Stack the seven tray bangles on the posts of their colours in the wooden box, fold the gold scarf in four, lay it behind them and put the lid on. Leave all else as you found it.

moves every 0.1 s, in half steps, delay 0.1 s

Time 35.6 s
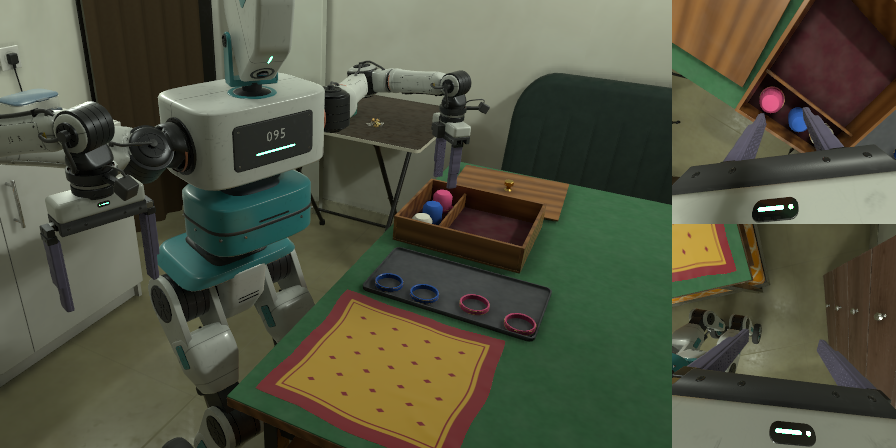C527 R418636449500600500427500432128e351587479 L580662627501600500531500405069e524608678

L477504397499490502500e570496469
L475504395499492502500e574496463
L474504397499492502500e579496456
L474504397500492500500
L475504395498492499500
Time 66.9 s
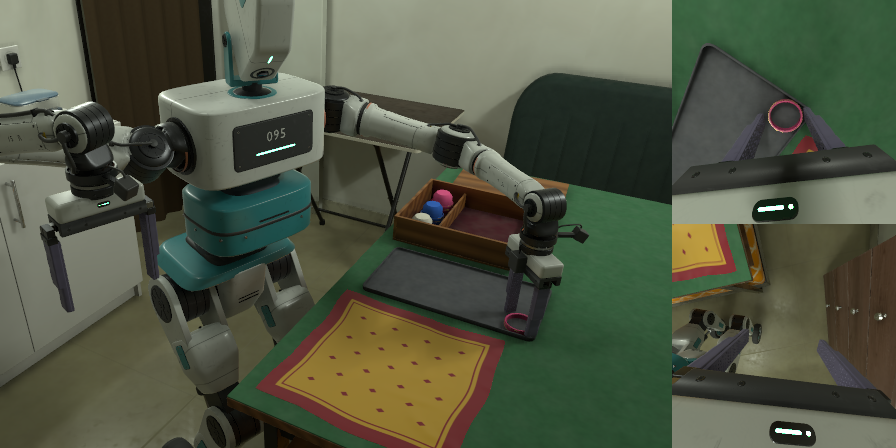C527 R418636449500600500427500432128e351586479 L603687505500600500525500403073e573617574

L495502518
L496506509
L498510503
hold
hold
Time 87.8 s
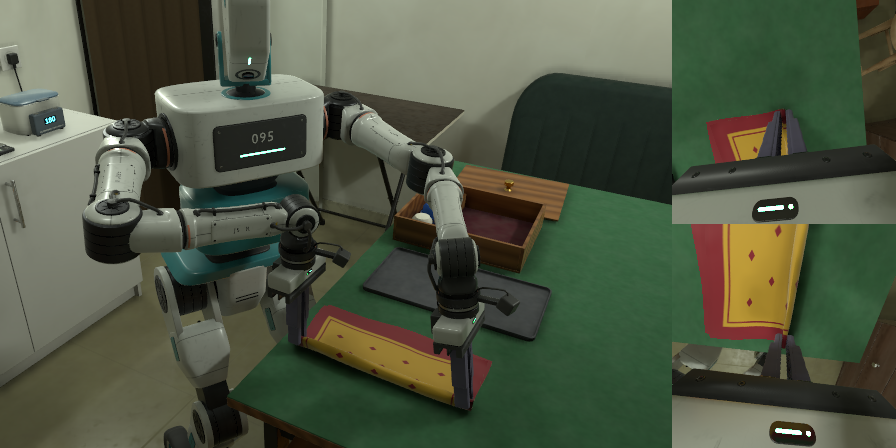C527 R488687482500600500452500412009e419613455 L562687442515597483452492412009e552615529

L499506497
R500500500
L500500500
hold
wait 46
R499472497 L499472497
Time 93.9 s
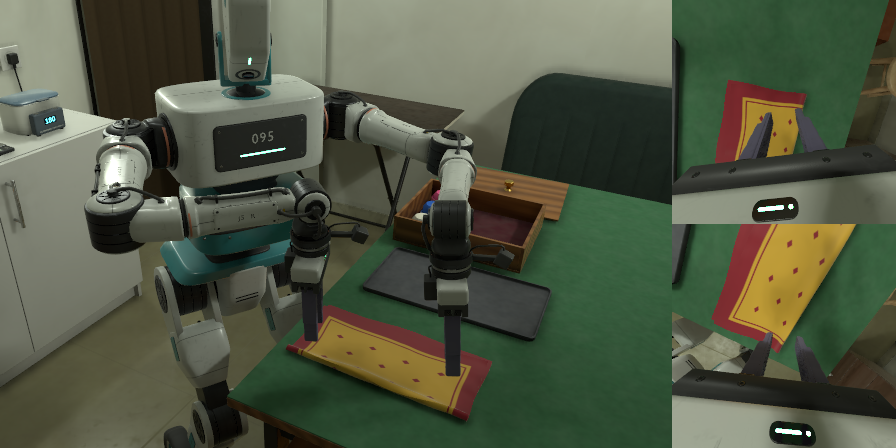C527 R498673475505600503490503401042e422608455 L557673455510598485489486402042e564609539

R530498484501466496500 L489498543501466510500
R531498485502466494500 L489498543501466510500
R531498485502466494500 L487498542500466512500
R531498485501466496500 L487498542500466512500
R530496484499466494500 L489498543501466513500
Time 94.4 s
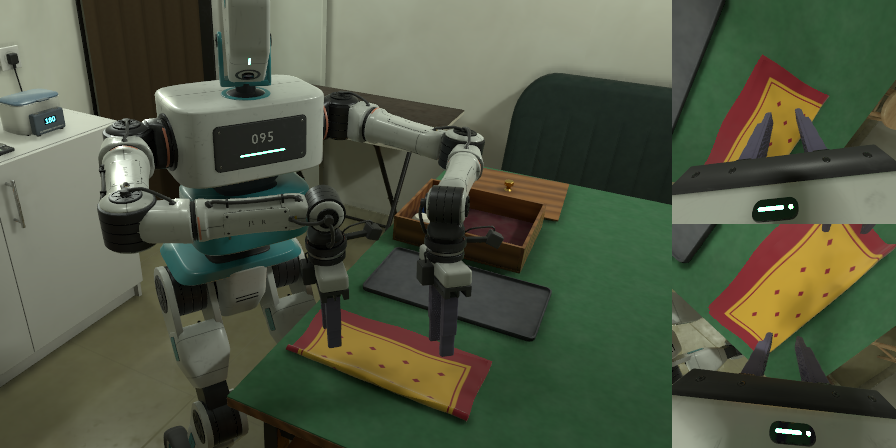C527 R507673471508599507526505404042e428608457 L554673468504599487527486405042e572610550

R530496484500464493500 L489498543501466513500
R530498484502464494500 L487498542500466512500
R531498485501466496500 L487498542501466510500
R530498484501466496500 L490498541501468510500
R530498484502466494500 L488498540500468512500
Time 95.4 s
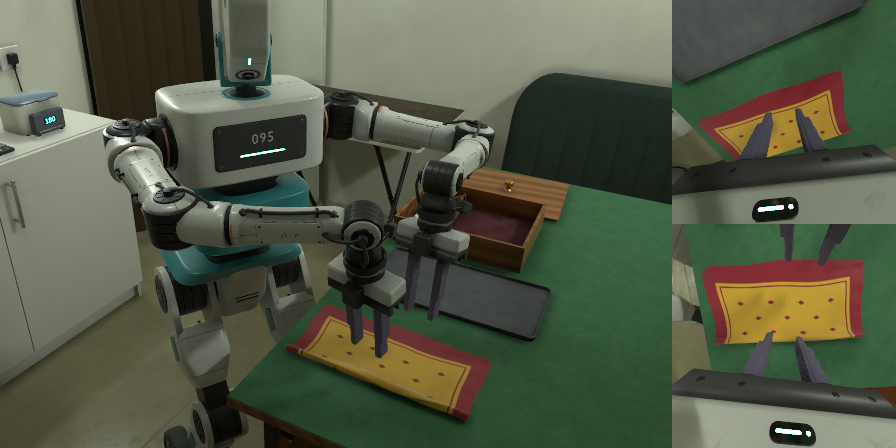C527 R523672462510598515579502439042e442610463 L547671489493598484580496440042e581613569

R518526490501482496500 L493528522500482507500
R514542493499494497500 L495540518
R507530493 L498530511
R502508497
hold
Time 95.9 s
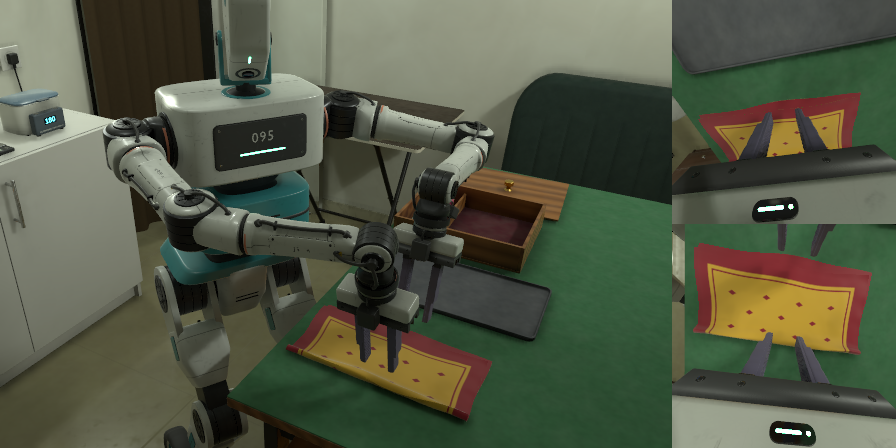C527 R527678460509598517588500452042e447612467 L546678495490598483588500452042e582616576

hold
hold
R497520501 L498520499
R493540500500502500500 L497542498500502500500
R493542500 L497544498
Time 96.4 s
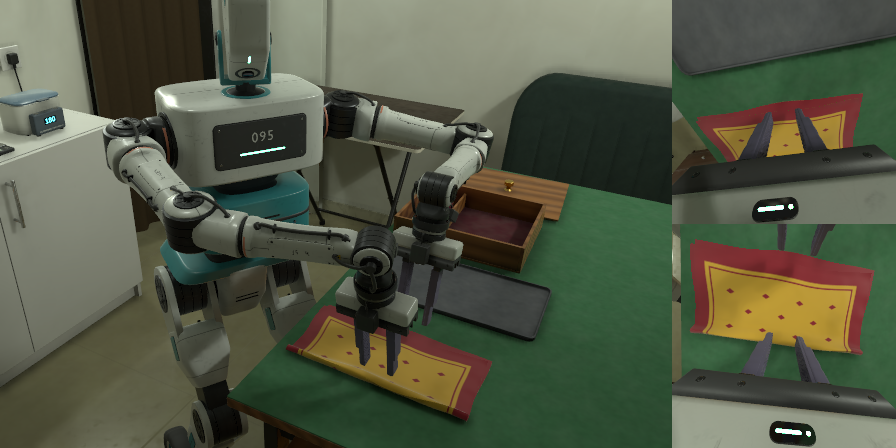C527 R526682460510598517588500452042e447613467 L546681495490598483588500452042e582616576

R496534499500502500500 L498534499
R497526501 L499526502
R498518499 L500520500
R500510500
R500506500 L499506502
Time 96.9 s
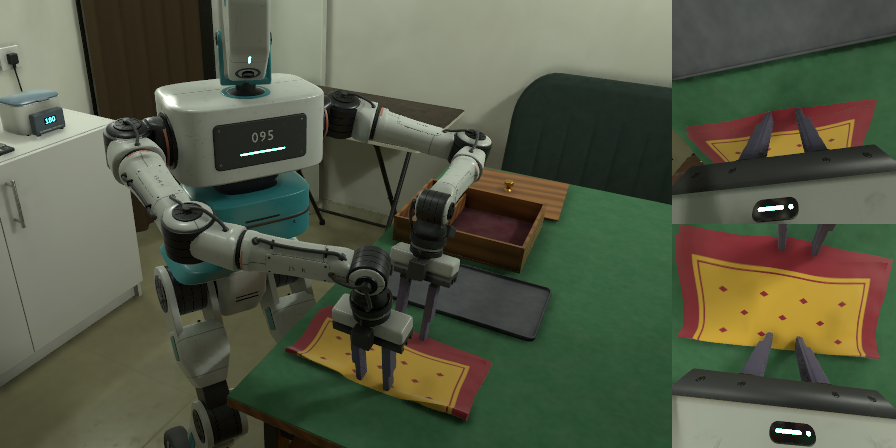C527 R525689460510598517587500451042e446618467 L545689495490598483587500451042e582620575

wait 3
R500506500500500500494 L499506502500500500494
hold
hold
L500506500500500500494
hold
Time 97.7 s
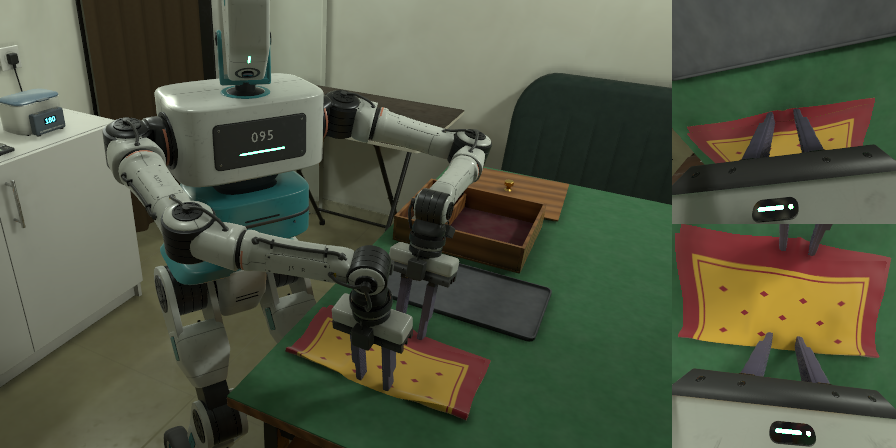C527 R525689460510598517587500451037e446618467 L545689495490598482587500451030e582620575

R501506498500500500494 L503506499500500500494
hold
R500506500500500500494 L502506501500500500494
hold
R500506500502500501494 L502506501501500498494
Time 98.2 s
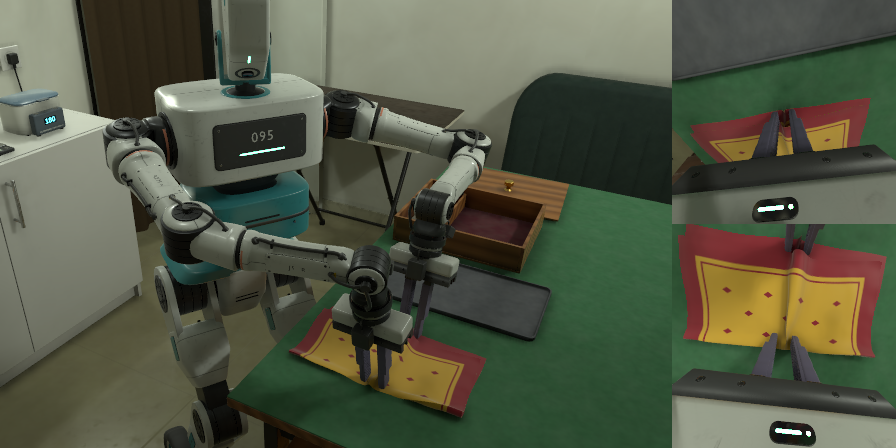C527 R525689460510598517587500451025e446618467 L545689495490598482587500451019e582620576

hold
R500506500500500500494 L502506501502500501496
hold
R500506500500500500495 L502506501500500500497
hold
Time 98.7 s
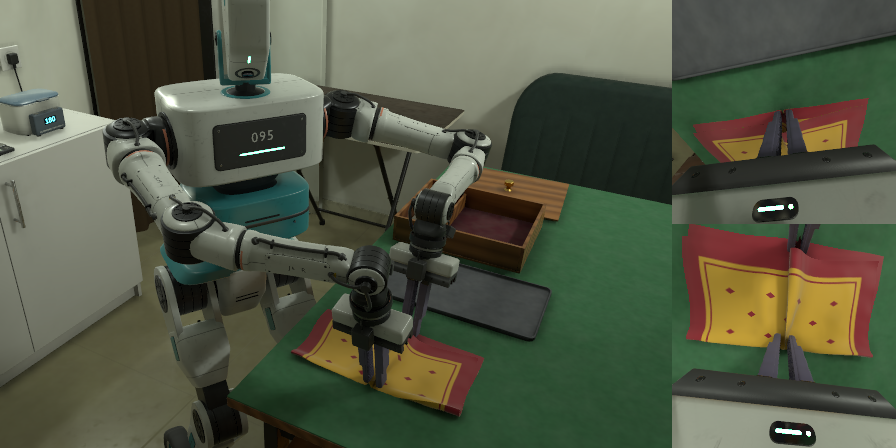C527 R525689460510598517587499451010e446618467 L545689495490598482587500451003e582620575

R498506499502500501497 L502506501501500498497
hold
R500506500499500502497
hold
hold
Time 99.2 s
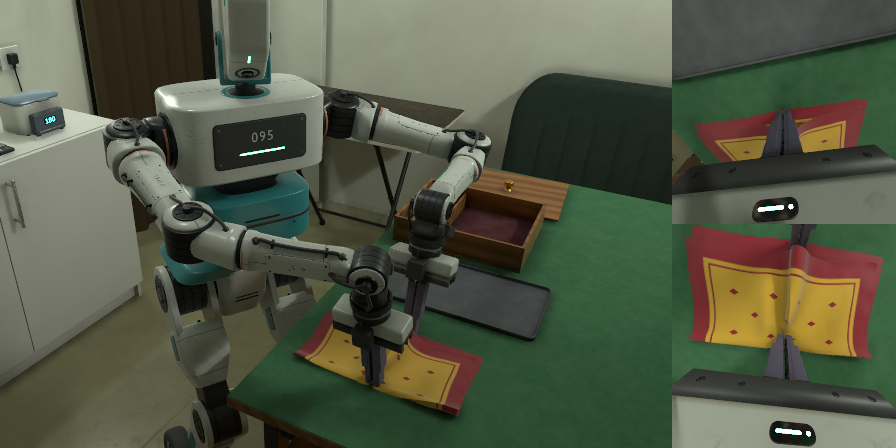C527 R525689460510598517587500451004e446618467 L545689495491598482587499451002e582620575

R498496499 L502498501502500501504
R498482499 L502482501
R501466498 L502466501
R500458500e501474496 L502458501
R500460500500500500497e496472495 L502460501
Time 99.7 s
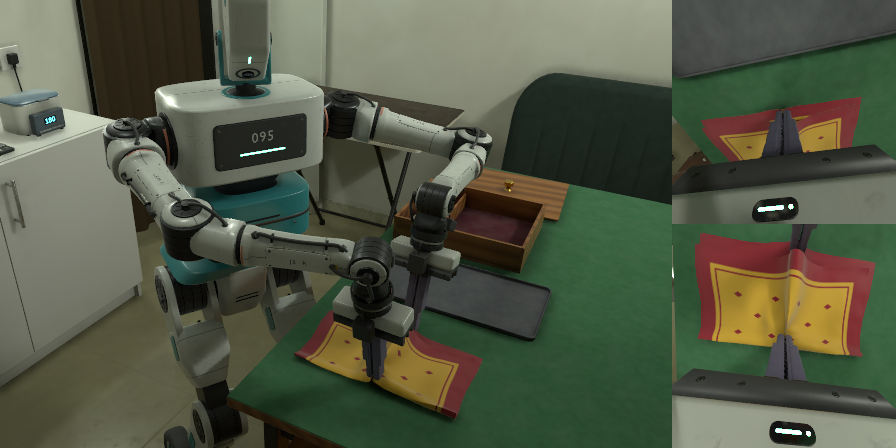C527 R525682460510598517587500451002e446615466 L545683495490598483587500451002e582618575

R499464497 L500464500
R498474499 L500474500e503480499
R500488500500500500504 L500490500e501488498
L500498500
L500500500500500500500
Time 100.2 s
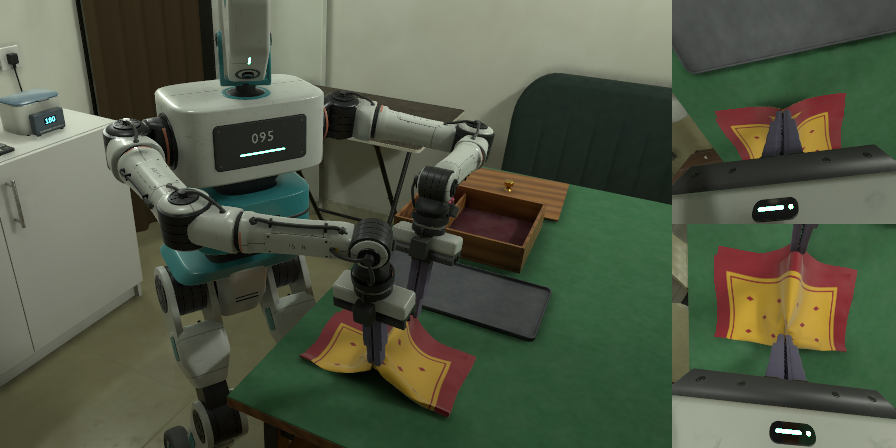C527 R525677460510598517587500450002e445611466 L545677495490598483587500451002e582615575

hold
hold
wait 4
R500476500 L500476500
R501448498 L503448499
R503424495 L508426495
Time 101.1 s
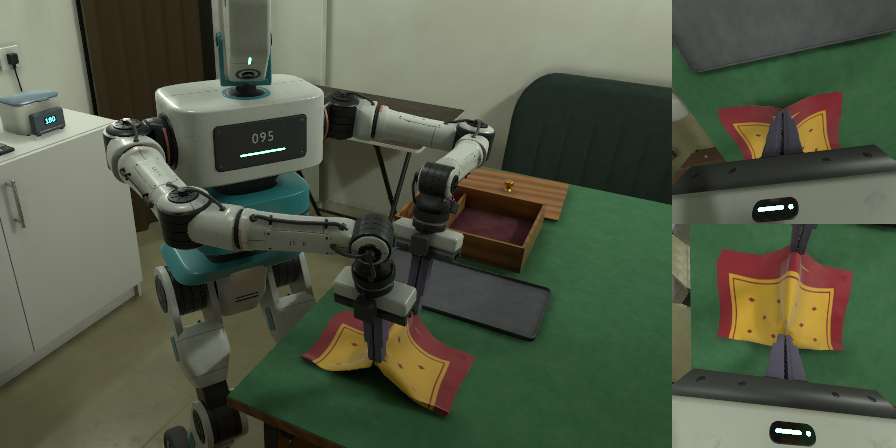C527 R526673460510598517587500450002e445610465 L545673495490598483587500451002e582614575

R507412493 L514416490
R512410489496508495500 L523410479496508495500
R517416485492518490500 L531412470492518490500
R520420480490522489500e494452501 L537418465492522487500
R524424478490522489500 L545422460492522487500
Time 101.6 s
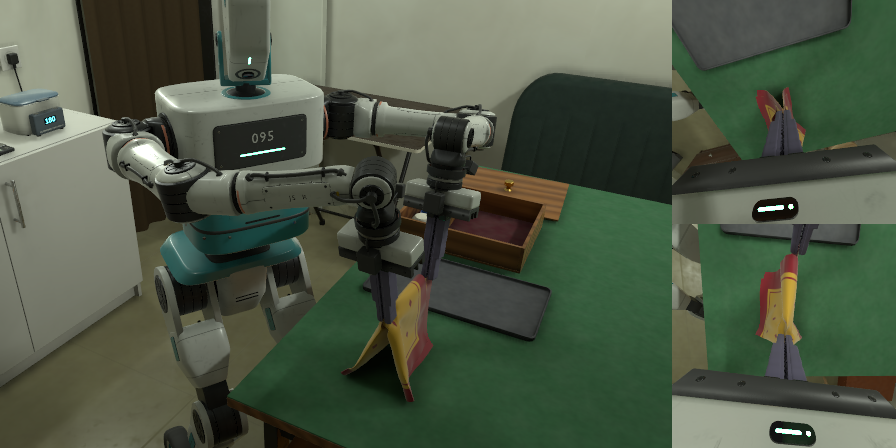C527 R529647456517598511581492441002e446596467 L552647488494598479581493441002e582604570

R526426479490522489500 L550426456490522489500
R527426477490522489500 L551426455489522488500
R526426474490522489500 L548426455489522488500
R525430476490522489500 L546430458490522486500
R521442483490518489500 L539442466490518489500
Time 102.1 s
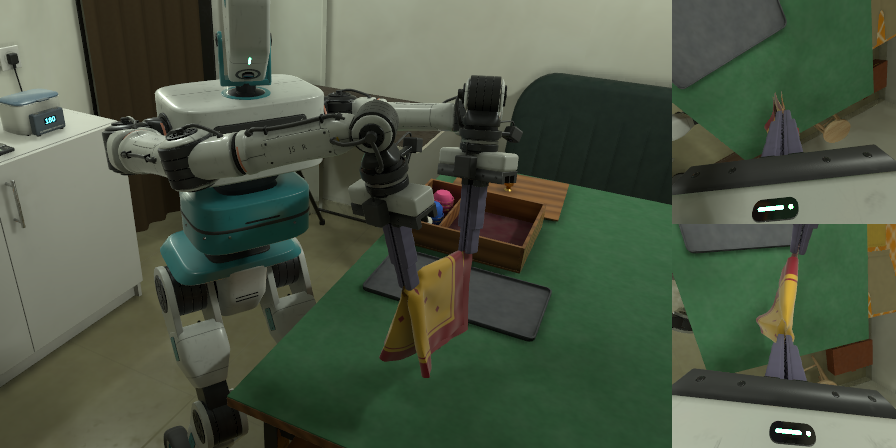C527 R536627450528596497565479427002e449586471 L566627476498596471565479427002e578595563

R514458485493512493500 L529458474493512493500
R507478493497506498500 L514478485
L505494496499500497500
hold
R499500497
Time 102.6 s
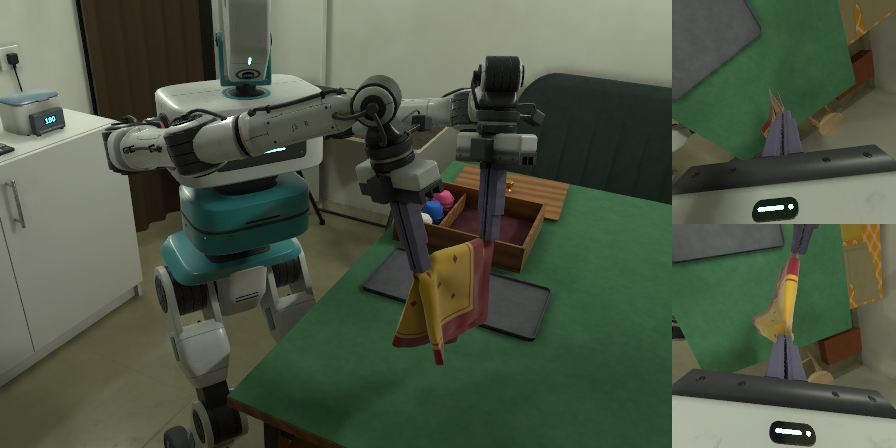C527 R538621448531595493560475424002e450583473 L570621473500595468560474424002e577592560

hold
hold
hold
hold
hold
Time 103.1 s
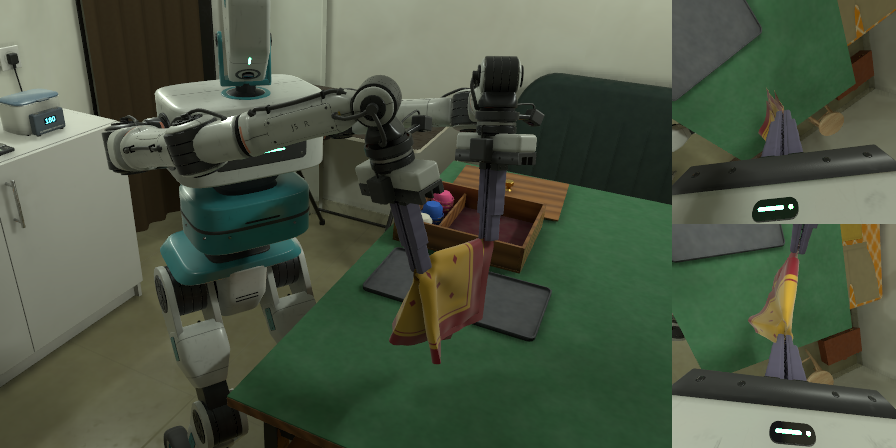C527 R539621448531595493560475424002e450583473 L570621473500595468560474424002e577592560

hold
hold
hold
hold
hold
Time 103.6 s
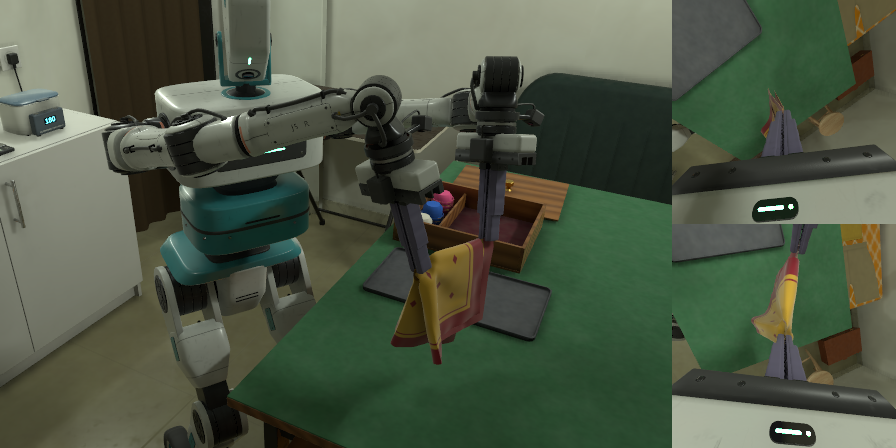C527 R539621448531595493560475424002e450583473 L570621473500595468560474424002e577592560

hold
hold
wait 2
B500500504
B500500512
B500500521
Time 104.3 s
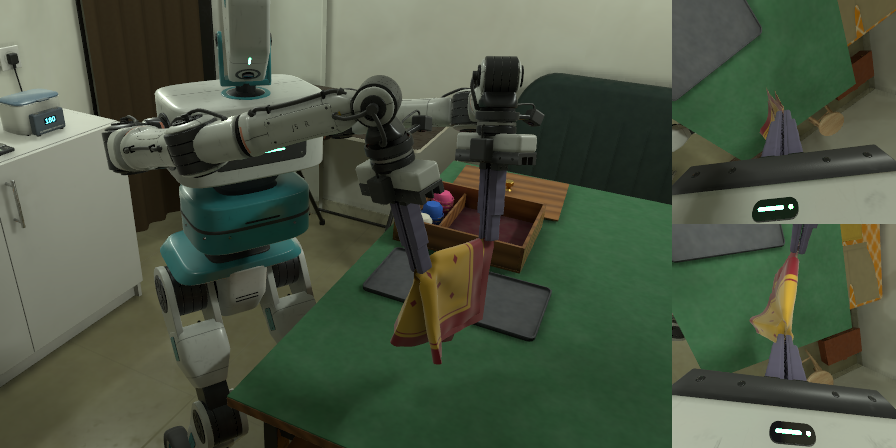C527 R539621448531595493560475424002e451583473 L570621473500595468560474424002e577592561

R501500503 L503500502 B500500531
B500500540
R502500501 B500500548
L501500503 B500500555
R502500501 B500500561
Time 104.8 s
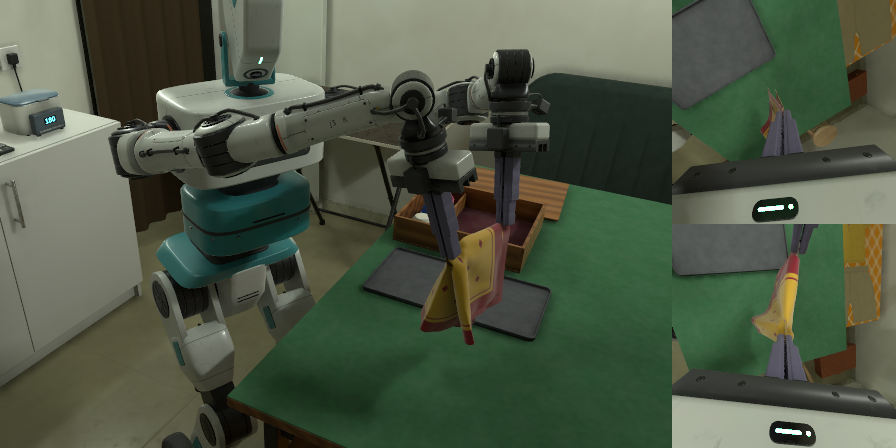C527 R557621464531595498571475434002e468583475 L584621493505595468571474434002e577592584

B500500567
B500500572
B500500575
L501500503 B500500577
B500500578
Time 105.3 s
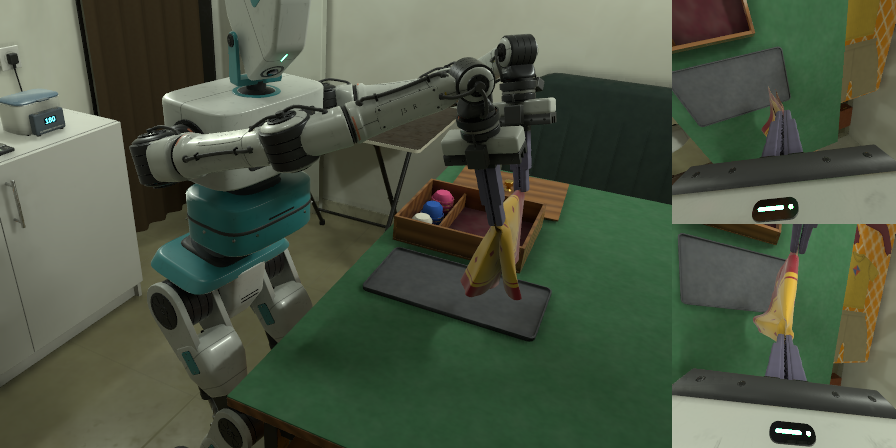C527 R580621493531595505585475454002e489583482 L599621528513595470585474454002e571592612

B500500579
B500500577
B500500575
B500500571
L500500500 B500500566
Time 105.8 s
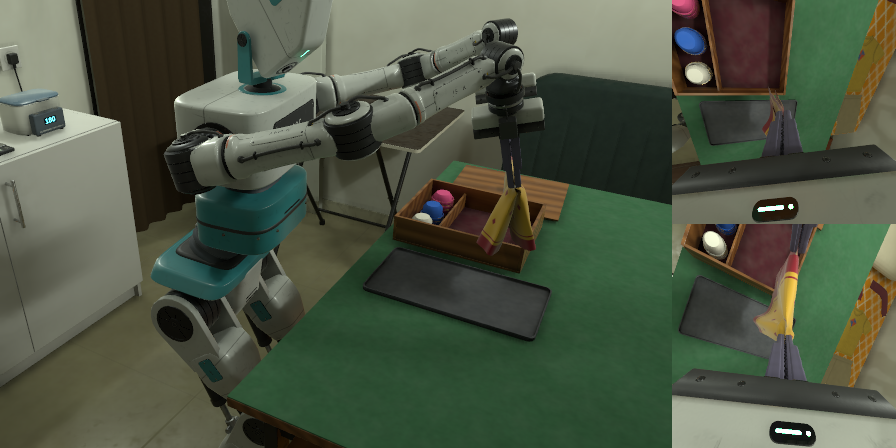C527 R597621536528595514595475481002e514583498 L605621575521595475595474481002e554592647

B500500560
B500500554
L501500498 B500500546
B500500538
B500500529
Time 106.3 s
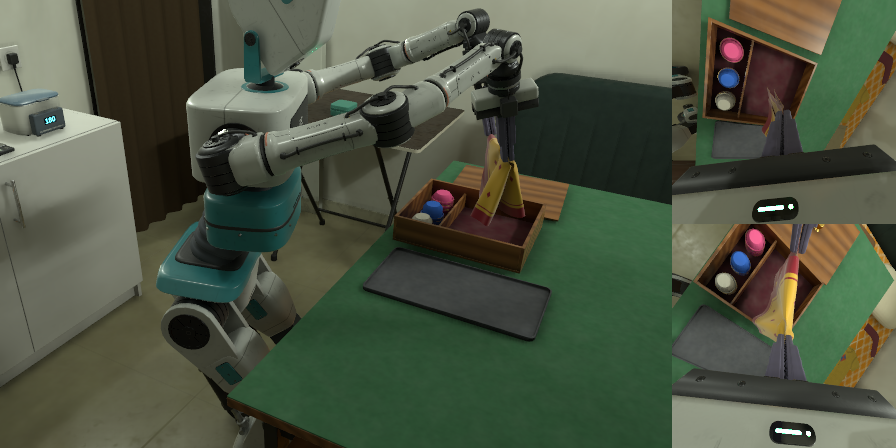C527 R602621570524595520597475503002e529583515 L601621610526595481597474503002e534592668

R499500497 B500500520
L499500497 B500500511
R501500496
hold
hold
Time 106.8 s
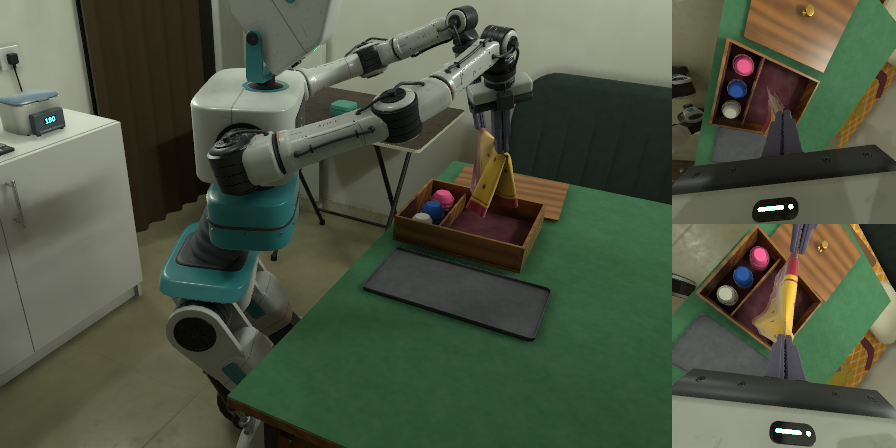C527 R601621580523595522596475509002e532583519 L598621620527595483596474509002e528592673

hold
hold
R500500500 L500500500
hold
hold
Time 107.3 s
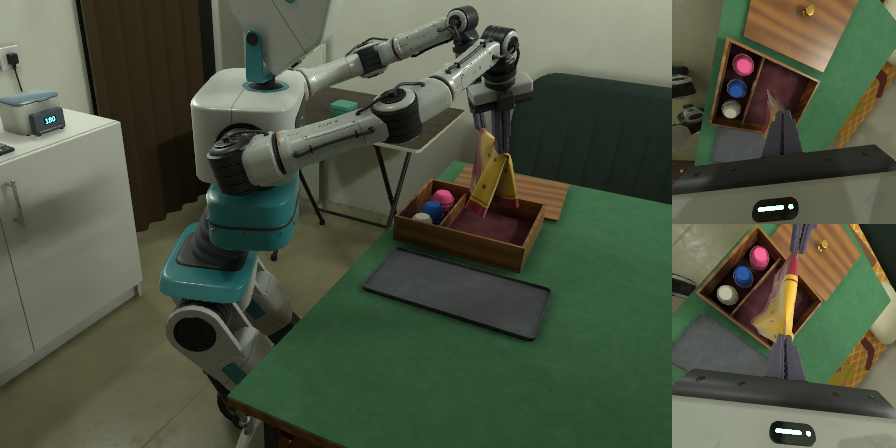C527 R601621580523595522596475509002e532583519 L598621620527595483596474509002e528592673

hold
hold
R512500496499508494500 L520502494500506493500
R524502492497514486500 L545502489497514486500
R534504489496520481500 L563504484496520481500
R540506486496524476500 L574502479496524476500
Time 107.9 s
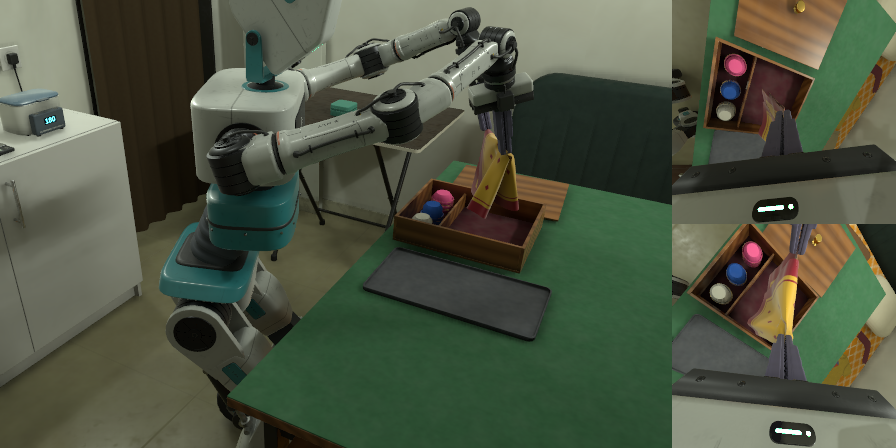C527 R604621579529594519595470504002e532583518 L603621618530593480595470504002e529593672

R542504487495526475500 L579502478496526473500
R541504484495526475500 L579502478495526475500
R542502487495526475500 L579502478493526474500
R540502486498526475500 L579502478494526472500
R538504486496524473500 L579502478496526473500
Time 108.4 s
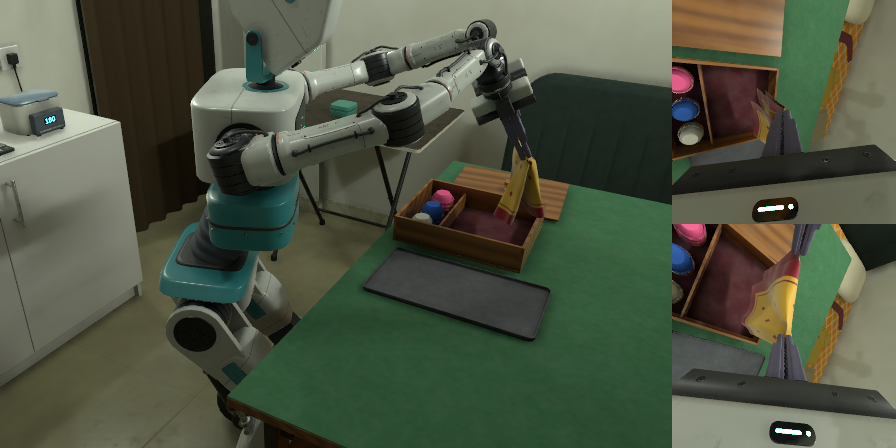C527 R617623575555583503582446482002e533584516 L626623612545583465583447482002e534597664

R534508484495524475500 L575502477496526473500
R530512486495524478500 L566512479495524475500
R528520487496522481500e500506522 L556524484495520478500
R523542491498514489500 L539544487497512486500
R517562492 L526560493
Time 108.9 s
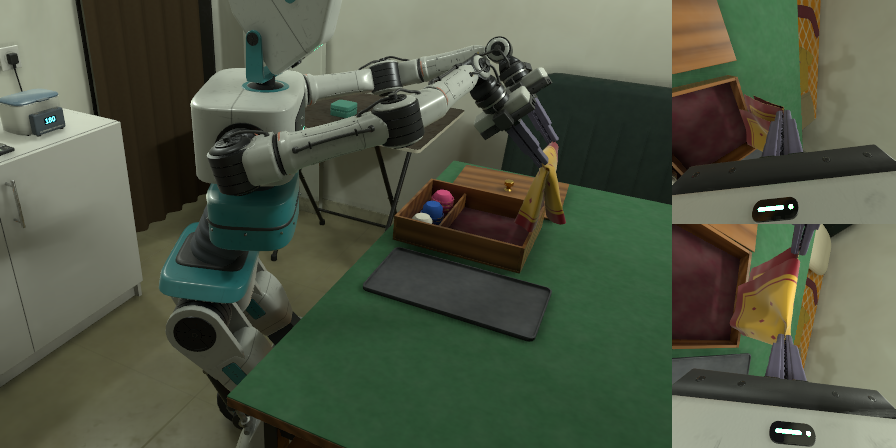C527 R626627571570570487564430468002e533587520 L643627606551571451564431468002e538602653

R510572495 L514570497
R500572500 L501572503
R478562512507498512500 L477562514507500512500
R455548521512500525500 L456548524514500523500
R442538527514500530500 L443536529516500530500
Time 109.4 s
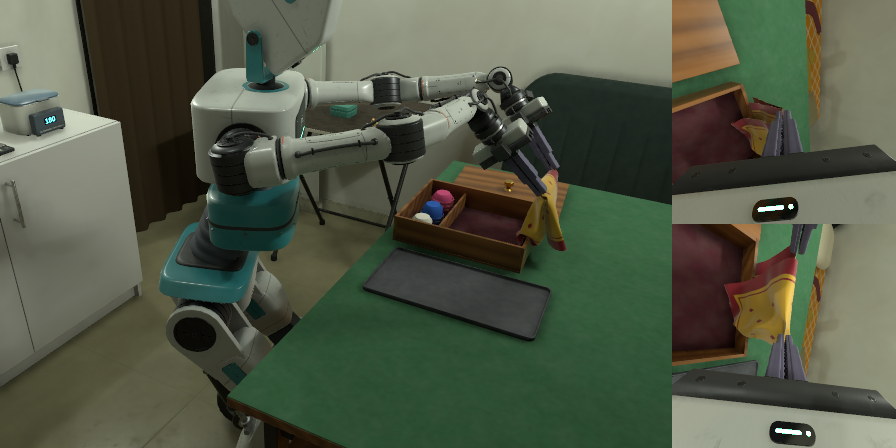C527 R626644572568572488566433466002e535594519 L644644607549573452566433466002e538609654

R435536534515500531500e500504500 L435534534515500531500
R432536535515500529500 L434536536514500530500
R434538531513500528500 L432538535515500529500
R436544532512500525500 L432544535512500525500
R437548531510500521500 L435550534512500522500
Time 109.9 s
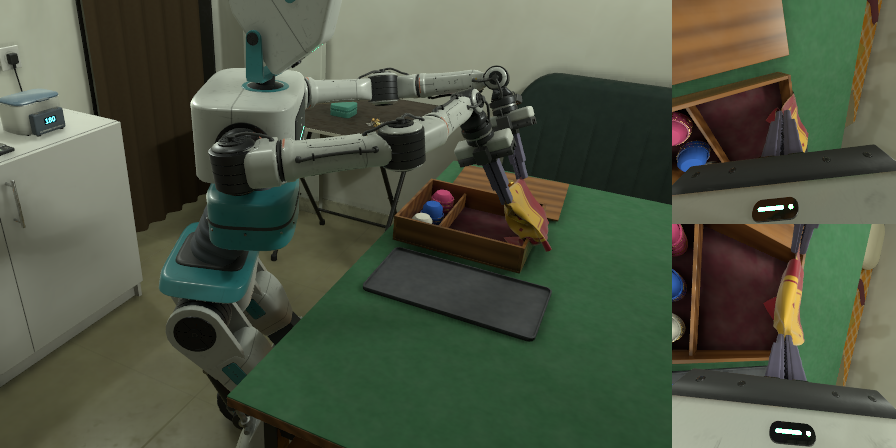C527 R606656581544590500582460458002e536599518 L625655616526590465582460458002e536609661

R442552531509500520500 L440554533510500521500
R446556527508500517500 L446554527510500518500
R450560525508500517500 L450558525508500517500
R455560521508500517500e502526501 L456560524508500517500
R464558519507500514500e501524503 L463560521507500514500
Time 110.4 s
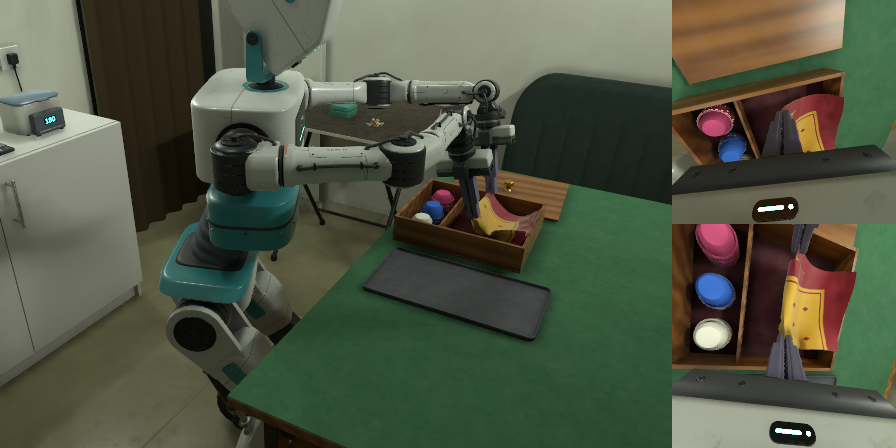C527 R592669588529595507587477456002e536606517 L611669624511595472587477456002e533613667

R469556515505500510500e498532499 L467556517507500512500
R472550513505500510500 L474550514505500510500
R479542510503500509500 L479542510505500508500
R490526505503500507500 L487528506
R496508502 L498508503502500501500
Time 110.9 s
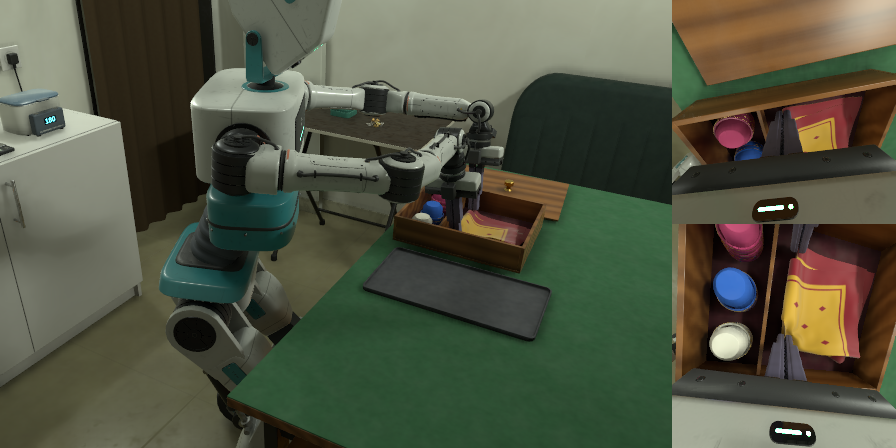C527 R584684592519597513589489455002e536614518 L602684628500597478589489455002e531619668

hold
hold
hold
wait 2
R500500500500500500522 L500500500500500500522
hold
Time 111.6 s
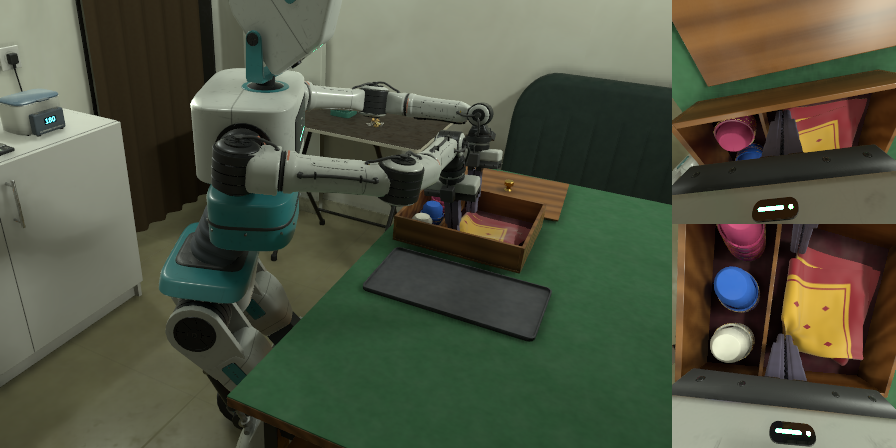C527 R584685593518598513589490455002e536615518 L602685628500598478589490455002e531619668

hold
hold
hold
R500500500
R500490500 L500490500
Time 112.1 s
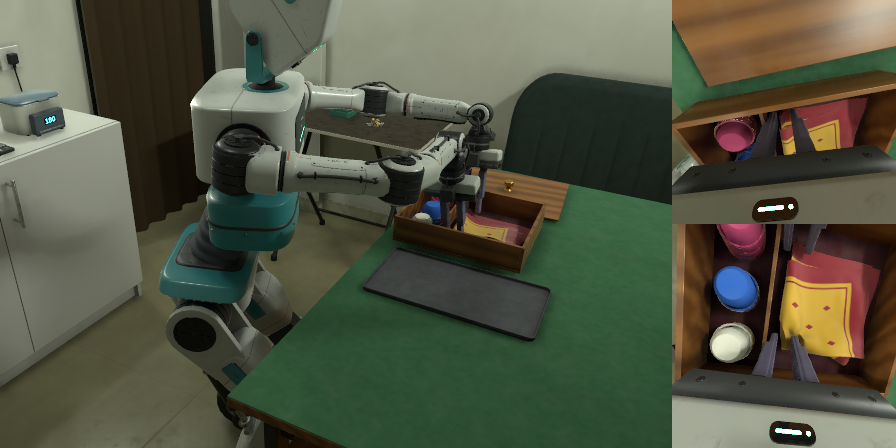C527 R584685593518598513589490455024e536615518 L602685628500598478589490455024e531619668

R500466500 L500464500
R501436498 L500436500
R501414498 L503412499
R504414498498500499500 L507412507501504498500
R506442494495502497500 L516438523509512494500
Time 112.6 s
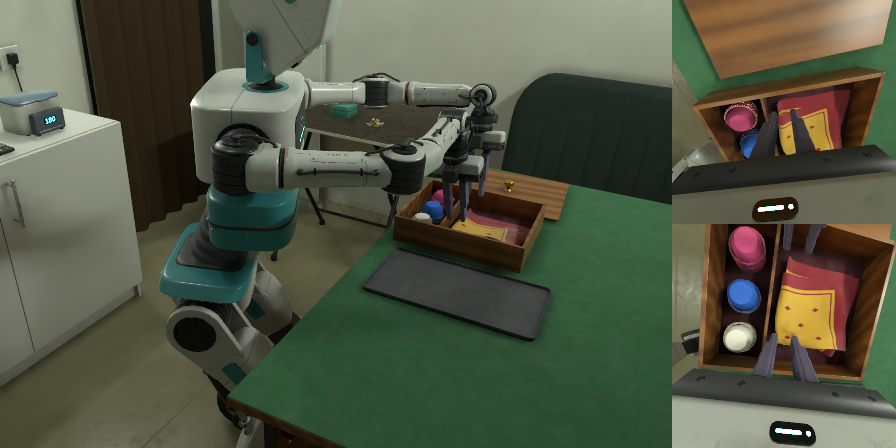C527 R584669592518597513589490455024e536608517 L602669629501598478588489455024e532614669

R508470491494502494500e499472502 L526468536515518488532
R510486492493500493500 L534488546517522485500
R508494491493500493500 L538496551518524483500
R506496494493500493500 L540500552518524483500
R508496491491502492500 L538500551519524481500
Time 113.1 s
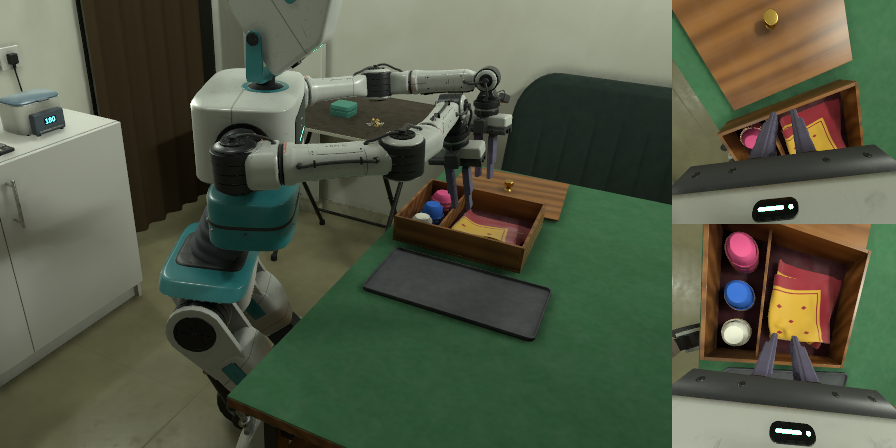C527 R586663590524597507587482455024e536602518 L611663640510599491576487437032e533607667

R508498491491502492500 L538500551521524483500
R508498491493500493500 L540500552521524483500
R510498492493500493500 L541498551519526481500
R511500490493502493500 L538498551519524481500
R511500490491502492500 L538498551519524481500
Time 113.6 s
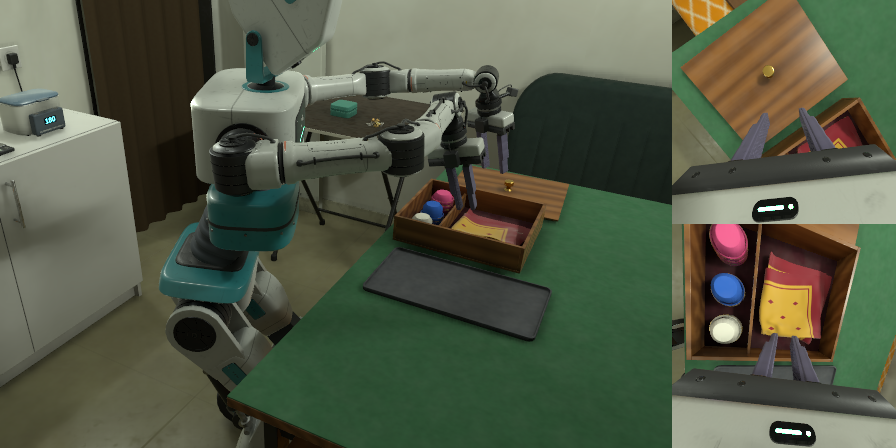C527 R588662588531595500585472456024e536600520 L622663655526596506556490418056e532606669

R509498489491500492500 L539498550518524483500
R509498489493500493500 L537502546518524483500
R514500485493500493500 L533510541518522483500
R520502480494500494500 L529522536517520485500
R525502473496502495500 L524536530512514489500
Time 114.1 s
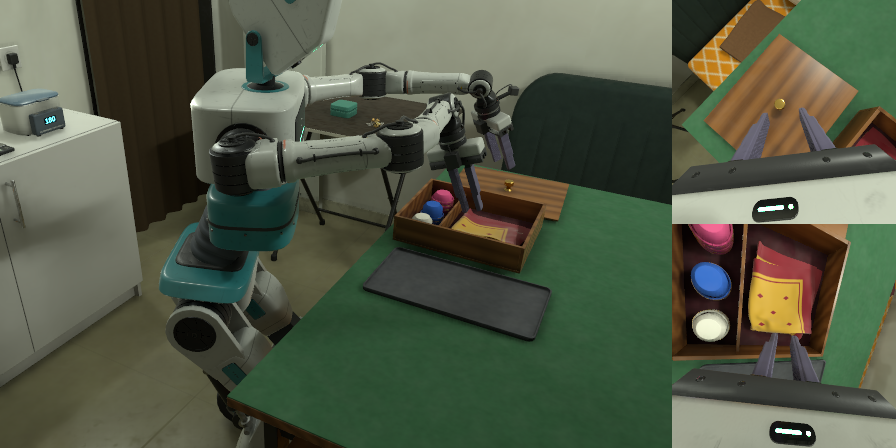C527 R593662584538592492583462458024e535599521 L632665668544588515534499406056e529609674

R529504466 L515546517
R527504470 L506544509501502498500
R515502484 L502524501
hold
hold
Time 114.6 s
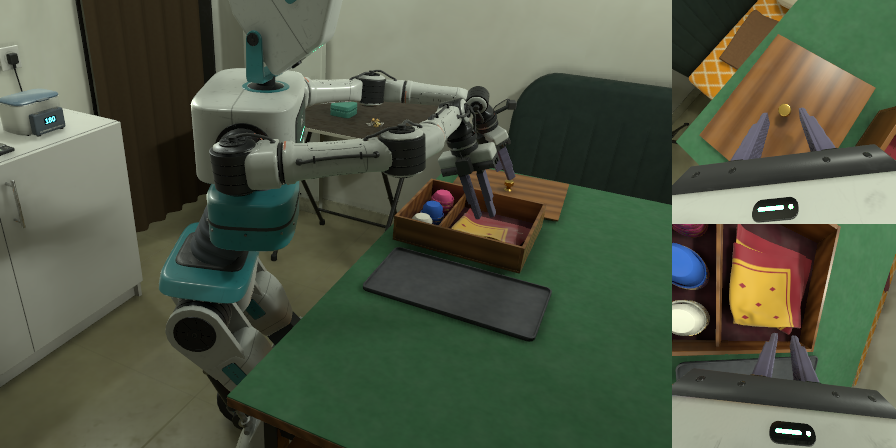C527 R598663578539592491582461458024e536600518 L634673670547587515530500405056e529613674

hold
hold
R514512490493502496494
R529526481485504490500
R540536476480506487500
R541540474480506487500
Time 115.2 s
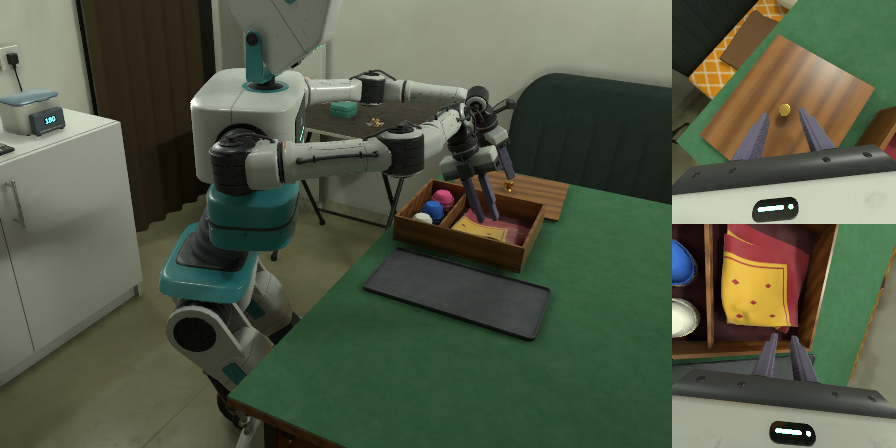C527 R601666576542590486580456459024e536601520 L634673670547587515531500405056e529613674

R529548481487504491500
R517552489496500495494
R508552495e501522506 L500500500
R504550498501500498496
R502538501500500500500
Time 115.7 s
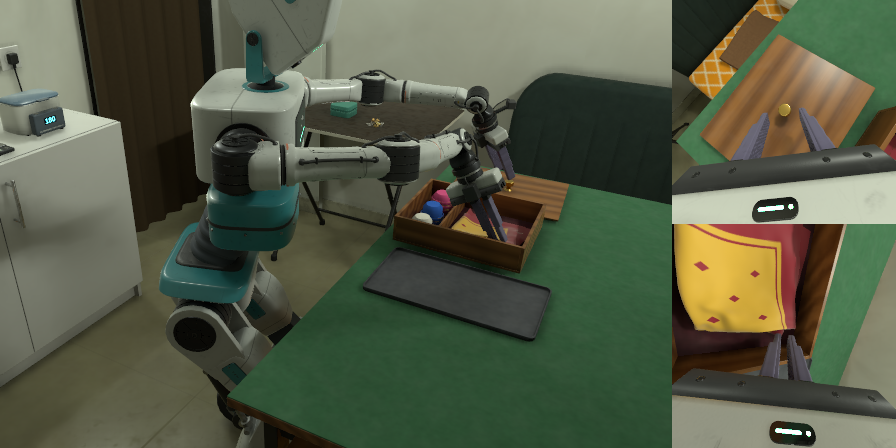C527 R608679572547585476575447461012e535608526 L634673670547587515531500405056e529613674

R500526500500500500497
R500520500
R500516500
R500510500
hold
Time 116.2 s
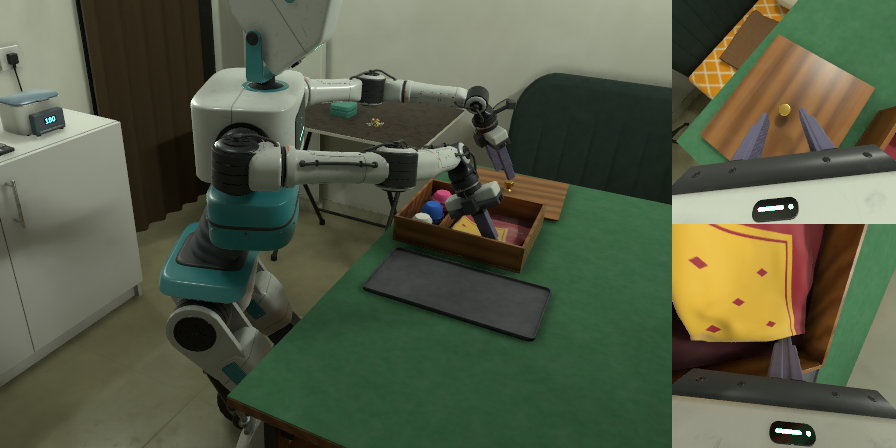C527 R608686572548584476575446461000e534612528 L634673671547587515531500405056e529612674

hold
hold
hold
R507506497
R513504494
R515504491
